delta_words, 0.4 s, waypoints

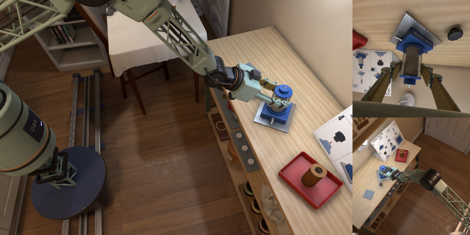R 354 762 627, 83 55 6, -6 -1 100, 70. Camera 887, -9 81 58, 99 11 0

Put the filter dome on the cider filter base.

R down 3 tipaway 0 close 10
